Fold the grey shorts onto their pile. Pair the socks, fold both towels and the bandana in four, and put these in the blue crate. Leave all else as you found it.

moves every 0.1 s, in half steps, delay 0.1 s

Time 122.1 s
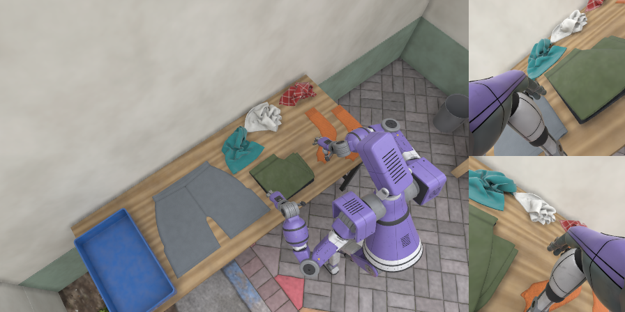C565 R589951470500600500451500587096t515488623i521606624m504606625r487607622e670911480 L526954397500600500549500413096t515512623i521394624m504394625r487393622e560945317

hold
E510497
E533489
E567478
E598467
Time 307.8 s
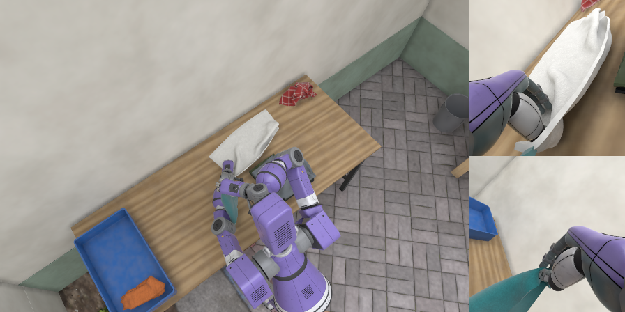C565 R461868387471588538408463515000t518544622i522560626m504558626r487552622e536867421 L461991461500599515503515401030t515476624i521431626m504431626r488430621e456930358

R504488505
R504488505
R504488505 Lt501500500
R504486505i497475488
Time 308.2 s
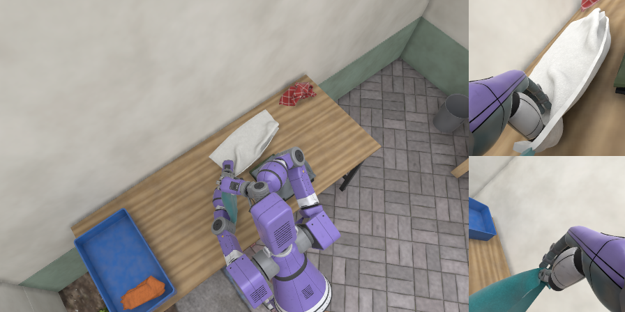C565 R461866388471588538408463515000t518544622i522560626m505558626r487552622e537866421 L461991461500599515503515401030t515476625i521431626m504431626r488430621e456930358

R504486505
R502486504t502533481
R502488504i496476489r500499500
R505488504
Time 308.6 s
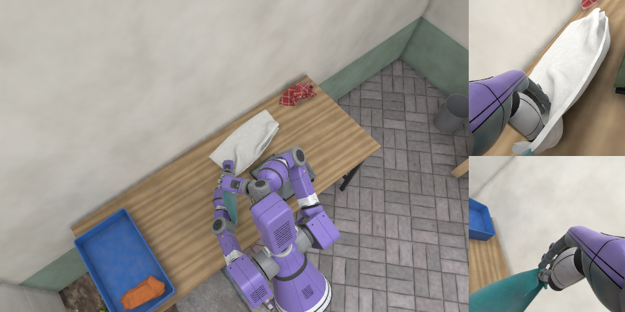C565 R462863389471588538408463515000t519543622i524558626m504556626r487552622e537865421 L461991461500599515503515401031t515476624i521431626m504431626r488430621e456930358

R505486504i496475489m500488494
R500498500
R497502498t502534480
Ri498475488r500499500
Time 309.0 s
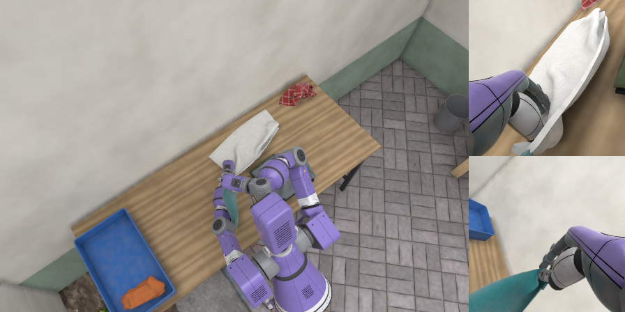C565 R463862390471588538408463515000t518543623i521558626m503555625r487551622e538865421 L461991461500599514503514401031t515477624i521431626m504431626r488430621e456930358

hold
hold
hold
hold
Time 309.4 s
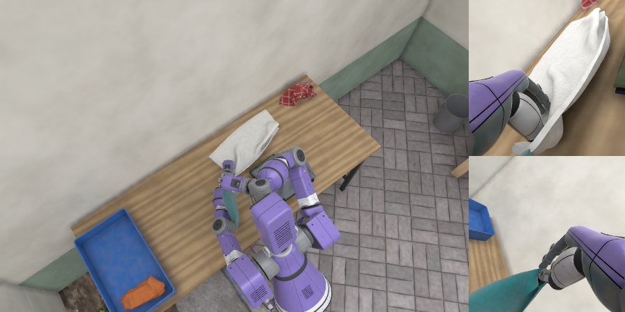C565 R462863389471588538408463515000t519543623i522558626m503552624r487550622e538865421 L461991461500599514503514401031t515477625i521431626m504431626r488430621e456930358

hold
hold
Lt501498501
hold
Lt500498500
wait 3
R501496498
L498510496
hold
R498496499 L498516499
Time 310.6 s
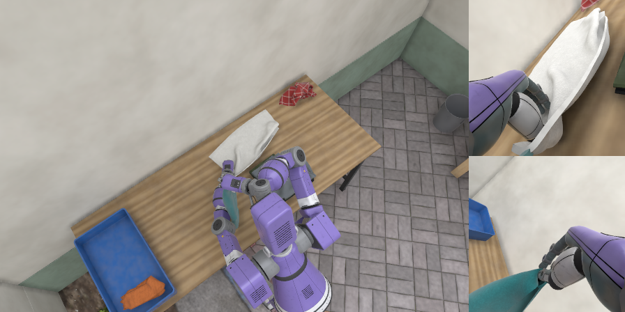C565 R463863389471588538408463515000t519543623i522558626m503552624r487550622e538865421 L461991461500599514503514401031t515476625i521431626m504431626r488430621e456930358

L498518499
L498520499
L497522500t501498500
hold
